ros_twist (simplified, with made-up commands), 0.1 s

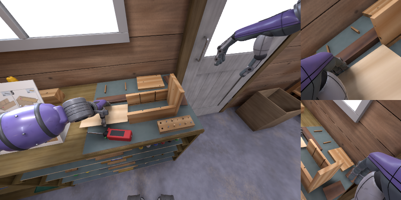R 443 -248 336, 0 0 -100, 82 57 0, 62, tips 15 8 124, 21 85 126, 4 85 125, -12 86 122. L 466 242 26, 1 -2 -100, -99 -12 0, 96, tips 16 21 119, 21 -110 121, 4 -107 125, -12 -110 120. Base. Head 0 49. Camera 160 0 501, 66 0 -75, 0 -100 0

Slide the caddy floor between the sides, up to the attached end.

right_twist: {linear: {x: 0.000, y: 0.000, z: 0.000}, angular: {x: 0.00, y: 0.00, z: 0.00}}
right_gripper: {position: 0.063}
right_thumb: {thumb_x: 0.000, thumb_y: 0.000, thumb_z: 0.000}
right_index: {index_x: 0.000, index_y: 0.000, index_z: 0.000}
right_middle: {middle_x: 0.000, middle_y: 0.000, middle_z: 0.000}
right_ring: {ring_x: 0.000, ring_y: 0.000, ring_z: 0.000}
left_twist: {linear: {x: 0.000, y: 0.000, z: 0.000}, angular: {x: 0.00, y: 0.00, z: 0.00}}
left_gripper: {position: 0.096}
left_thumb: {thumb_x: 0.000, thumb_y: 0.000, thumb_z: 0.000}
left_index: {index_x: 0.000, index_y: 0.000, index_z: 0.000}
left_middle: {middle_x: 0.000, middle_y: 0.000, middle_z: 0.000}
left_ring: {ring_x: 0.000, ring_y: 0.000, ring_z: 0.000}
cmd_vel: {linear: {x: 0.000, y: 0.000}, angular: {z: 0.00}}
head: {pan: 0.00, tilt: 0.00}
